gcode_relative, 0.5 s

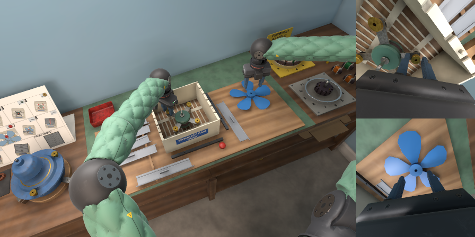R 561 -670 90, 0 0 -100, -73 -68 0, 58. L 802 -314 79, 0 -1 -100, 100 4 0, 31. Base. Camera 289 65 879, 45 -38 -81, -75 -65 -11

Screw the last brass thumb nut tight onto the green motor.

T2 G91 G1 X0.0 Y0.5 Z0.0 A0.1 B0.2 C-9.0 S0.0
